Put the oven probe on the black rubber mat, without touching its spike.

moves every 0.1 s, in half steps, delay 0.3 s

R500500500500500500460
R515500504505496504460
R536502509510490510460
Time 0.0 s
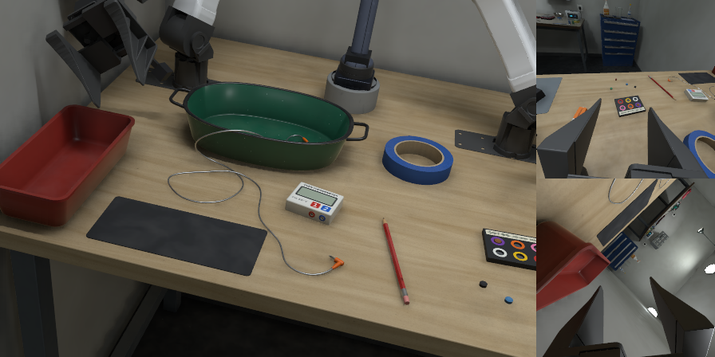C533 R459613473514525404583445498075 L621609456453534419414506552075

R570504522517482520470
R604512534531472528500
R627524548542466534500
R638540559552464540500
R636554571557466544500
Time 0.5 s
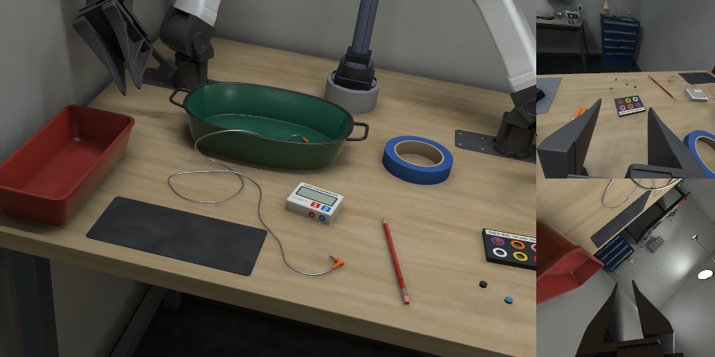C533 R465610473519526405587450504021 L621609456453534419414506551075

R624562576558472546500
R609560575556476549500
R603554570552480553500
R606542564549478556500
R611532560547476559500
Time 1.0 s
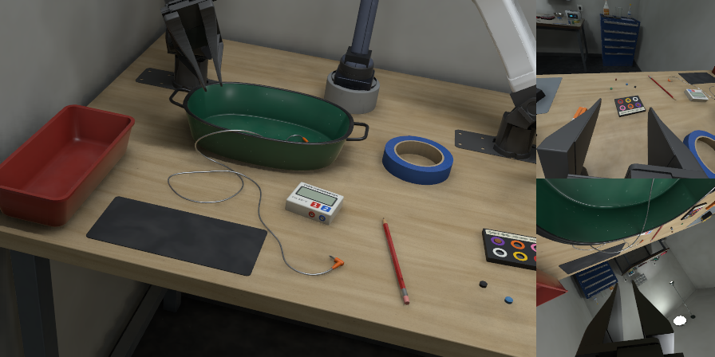C533 R496611482539550422592469526021 L621609456453534419414506552075

R615532559544476560500
R617540560543476558500
R593558554535482549500
R558576540
R525580526513500521500
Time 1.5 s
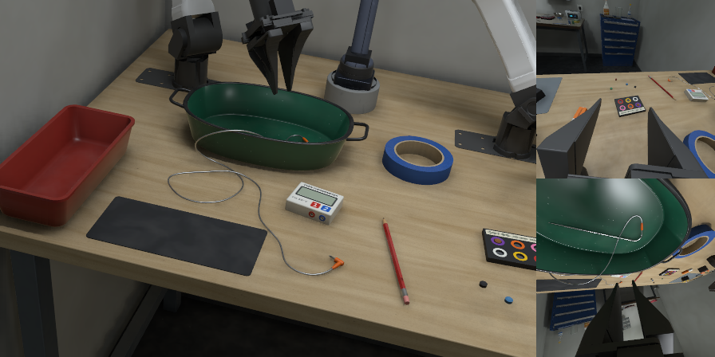C533 R523617493535580451588490546021 L621609456453534419414506552075

R508568512
R508546499
R513526490
R515514489
hold
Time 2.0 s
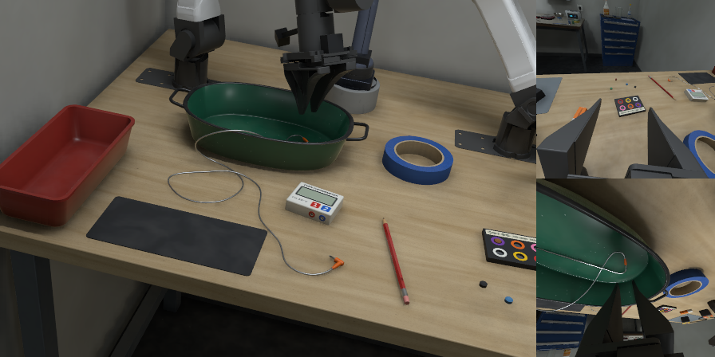C533 R532630500520592466586500551021 L621609456453534419414506551075

hold
R505500494
hold
R503512497496506499500
R503528497495510496500
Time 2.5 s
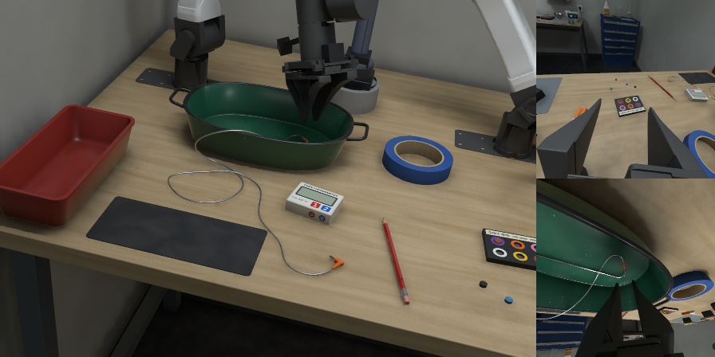C533 R533632499521591464586500551021 L621609456453534419414506551075

R503542497494514495500
R505546494492514494500
R510540490491512492500
R515530489
R516522487
R513514487
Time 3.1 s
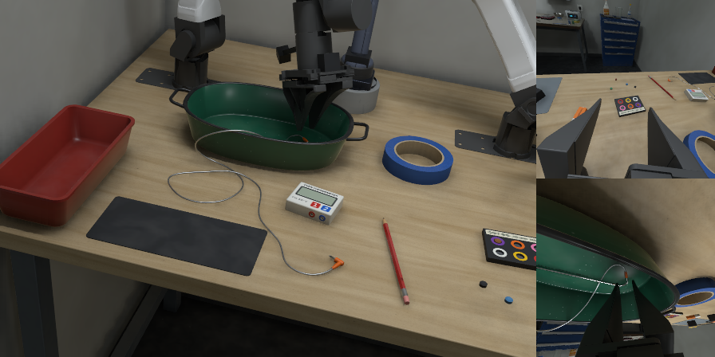C533 R532638500519591464588501548021 L621609456453534419414506551075

R509510489
R509508489495504496479
R509506489
hold
R497506495
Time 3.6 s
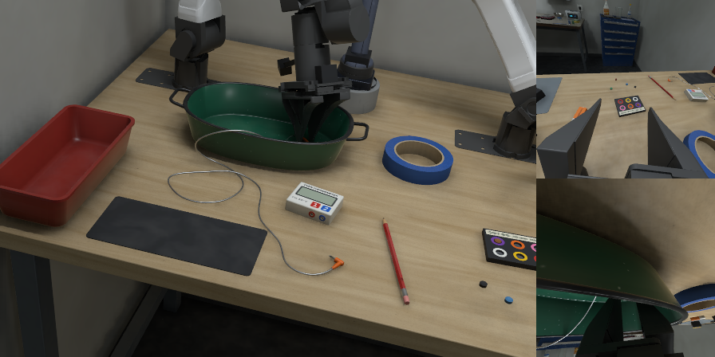C533 R533642500519590461589501545021 L621609456453534419414506551075

R495502496
R496484499
R496458499
R496424502
R492400501
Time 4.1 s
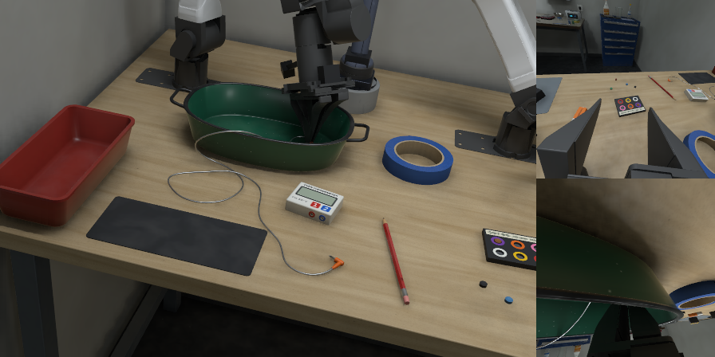C533 R534642499522589460589499545003 L621609456453534419414506551075

R482398500
R473414498
R469446503
hold
hold
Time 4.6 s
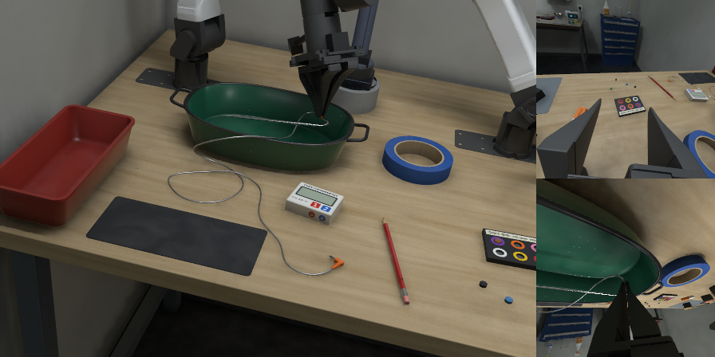C533 R537626497525587457589497545003 L621609456453534419414506551075

R484500510505498507500
hold
R495498503
R497498500
R488498480
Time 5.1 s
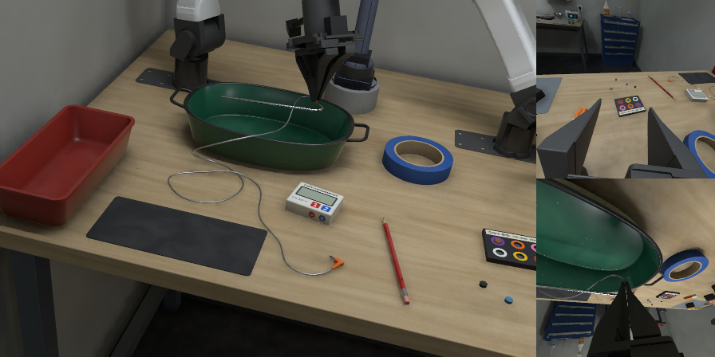C533 R534622497520589459590500544003 L621609456453534419414506551075

R474498453502500501500
R458496416500502503500
R446494383502500504500
R441492361500498503500
R439494348499496502500
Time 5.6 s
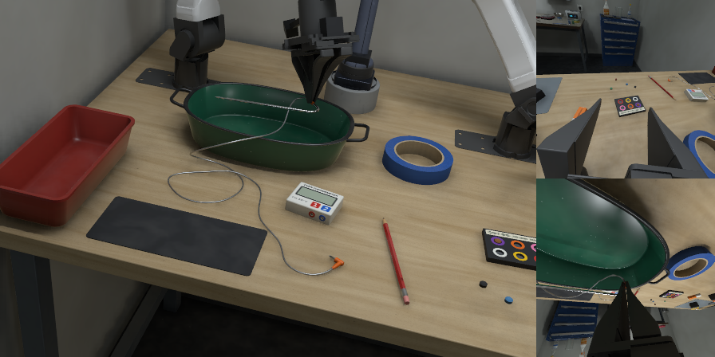C533 R531622494519589459591500541003 L621609456453534419414506551075

R436496346500494500500
R434498344500492500500
R431500342500492500500
R428506345500492503500
R434536357
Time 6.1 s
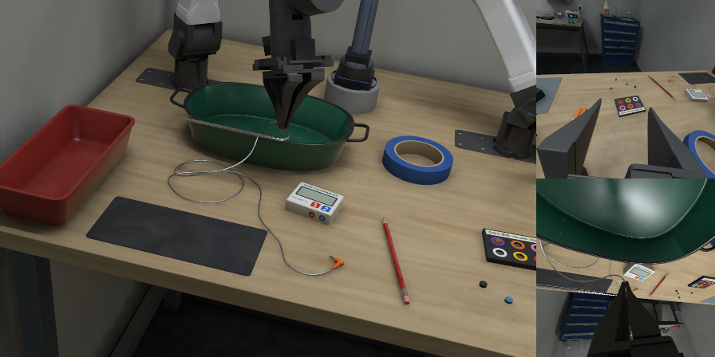C533 R518621468515590459594500534003 L621609456453534419414506551075

R441574376503492503500
R457596407
R472596427
R488574446
R499554460
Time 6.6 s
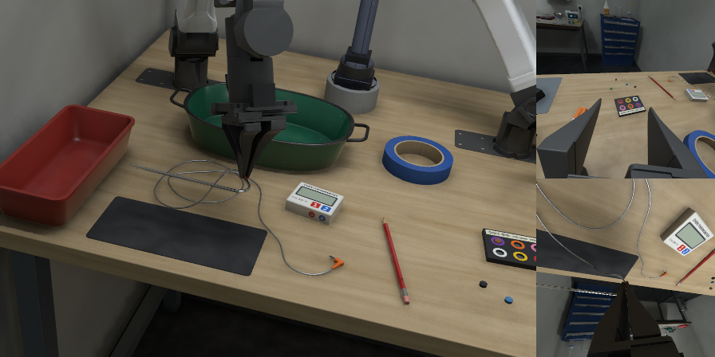C533 R505626440514590460594500534003 L621609456453534419414506551075

R504538473
R505528481
R504518485
R505510488
hold
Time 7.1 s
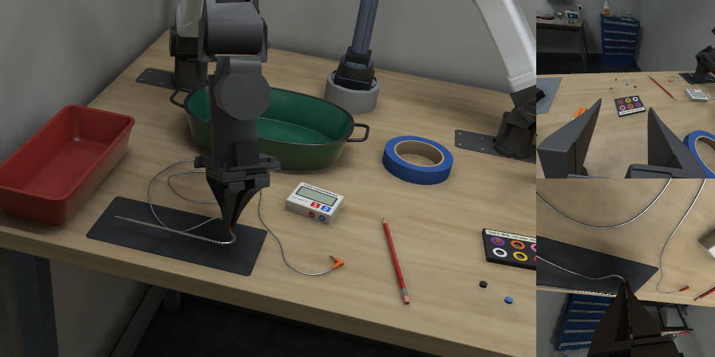C533 R503640433516591461593499536003 L621609456453534419414505551075

R502504494
hold
R502510494
R504518495
R504522493
R504522493498498499518
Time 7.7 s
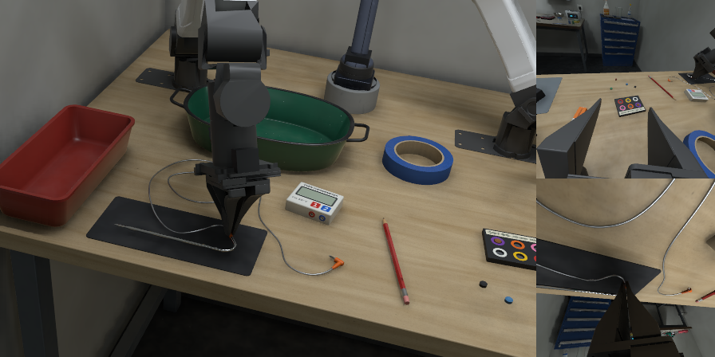C533 R503641432516590460593500536003 L621609456453534419414505551075

R504518493
R505518497
hold
hold
R508500496
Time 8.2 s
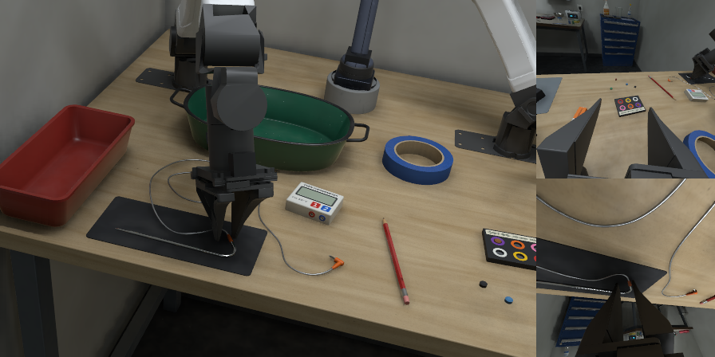C533 R502643431515590459593501536021 L621609456453534419414505551075

R508480496500498497500
R505450504
R503418515500498497540
R498396537503498500540
R495388556506498499540
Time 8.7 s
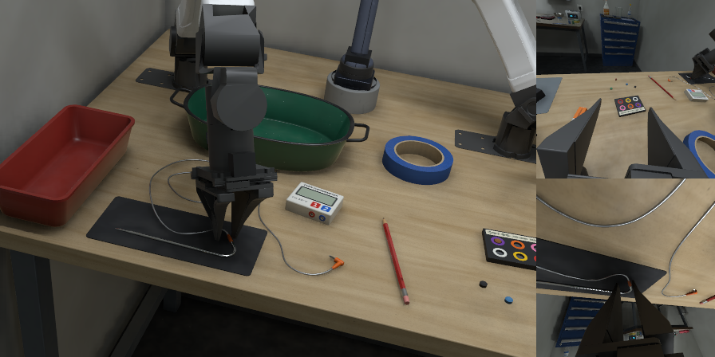C533 R502642431515590459593501536021 L621609456453534419414505551075

R491400568508498499521
R487418569
R488446558
R494470542
hold
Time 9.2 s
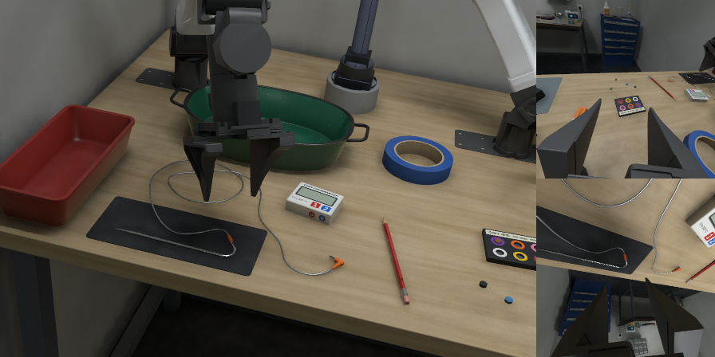C533 R502625433516588455593501536061 L621609456453534419414505551075

hold
hold
hold
R502496504
hold
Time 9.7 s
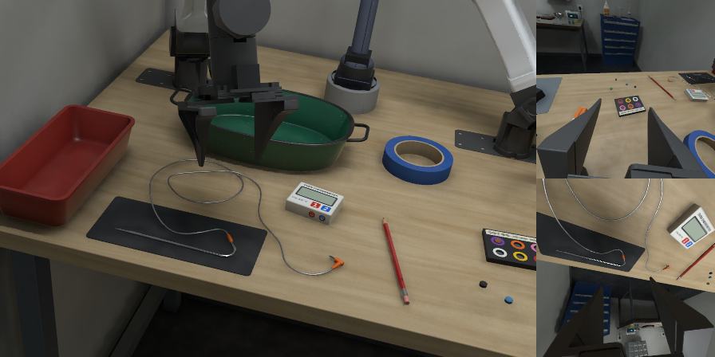C533 R501618440516590459593500537075 L621609456453534419414505551075

hold
hold
hold
hold
hold
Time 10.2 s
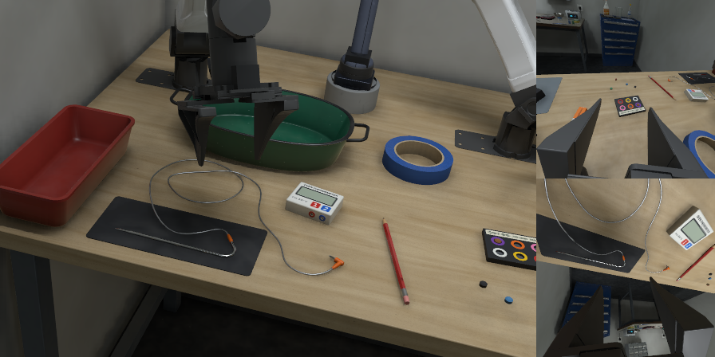C533 R501618440516590460593500537075 L621609456453534419414505551075

hold
hold
hold
hold
hold
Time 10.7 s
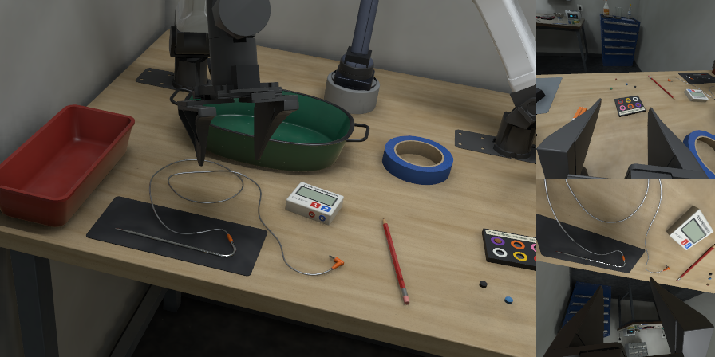C533 R501618440516590460593500537075 L621609456453534419414505551075

done
